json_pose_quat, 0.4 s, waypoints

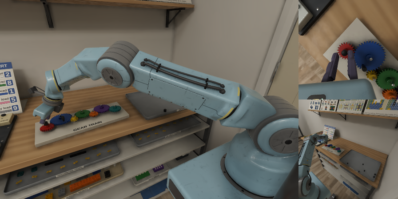R 628 539 80, 23 42 -88, 88 -48 0, 24. Camera -67 413 455, 79 -42 -45, -47 -88 1
{"arm": {"position": [0.628, 0.539, 0.080], "rotation": [0.126, -0.833, -0.494, -0.214], "gripper": 0.024}}

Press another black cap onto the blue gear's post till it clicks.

{"arm": {"position": [0.617, 0.399, 0.097], "rotation": [0.109, -0.867, -0.430, -0.226]}}
